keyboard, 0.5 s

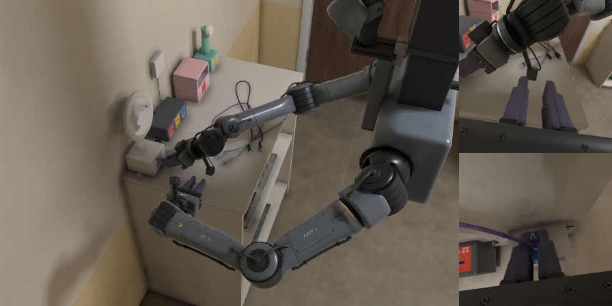R -216 1304 1201, -70 67 25, -34 0 -94, 13. L -111 1227 1039, 36 26 90, 93 0 -37, 22. Base. Camera 1345, -1 73 69, 100 1 0

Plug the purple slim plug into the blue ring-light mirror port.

R> a5 r1 w2 x13
